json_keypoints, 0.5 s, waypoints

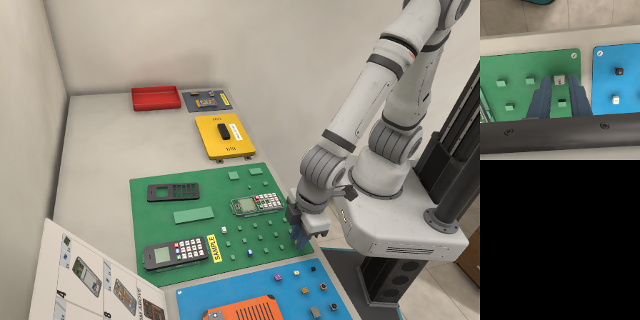R 341 268 24, 1 0 -100, -30 95 -1, 20. Camera 533 767 645, -5 -78 -62, -100 -1 9
{"arm": {"points": [339.2, 268.8, 143.7, 346.6, 249.2, 23.9, 334.4, 287.6, 23.6]}}

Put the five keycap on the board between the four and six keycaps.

{"arm": {"points": [339.2, 268.6, 143.8, 345.0, 254.4, 23.9, 336.2, 282.3, 23.7]}}
